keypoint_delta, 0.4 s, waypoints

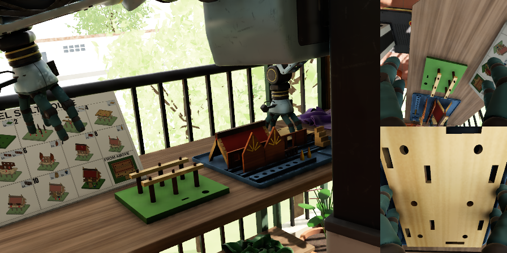R 298 369 1295, 1 100 -1, -54 1 84, 112, tips 18 -73 127, 19 74 126, -19 74 126, -19 -73 127. L -288 140 719, 14 98 16, -73 0 68, 112, tips 19 66 131, 19 -66 131, -19 -66 131, -19 66 131. Base. Camera 398, -2 23 97, 99 11 0

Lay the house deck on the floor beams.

R500496500499500499499500499t500514505i500478507m500479507r500522507 L500500499503500498497500504i500500500m500500500r500501500 B500500500
